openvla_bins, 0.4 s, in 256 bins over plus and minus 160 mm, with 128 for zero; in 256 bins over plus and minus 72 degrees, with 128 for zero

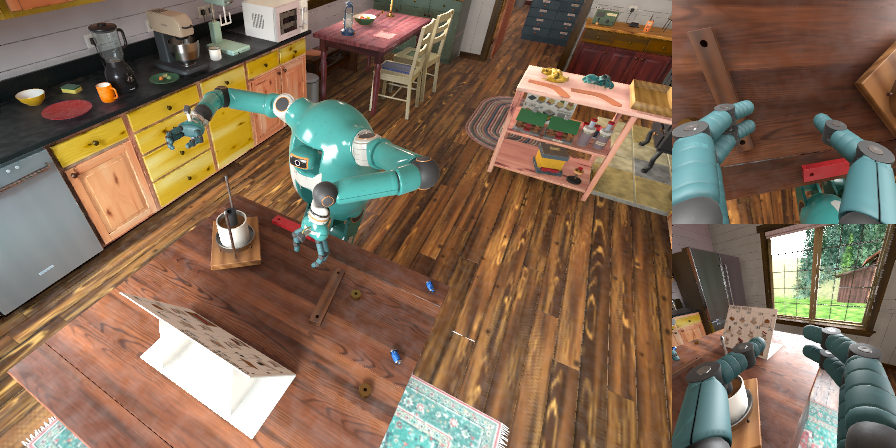R -526 -270 1237, -5 66 -75, -100 -7 0, 40, tips 0 -29 146, 12 28 147, -12 28 147. L -91 97 1150, -26 76 59, -78 -53 33, 63, tips 0 41 145, 12 -40 146, -12 -39 147. Base. Camera 1898, 3 -74 -67

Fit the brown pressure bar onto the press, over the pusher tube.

128 128 128 128 128 128 82 128 128 128 128 128 128 128 128 128 172 163 117 130 119 102 128 128 128 128 128 128 128 128 128 128 128 128 128
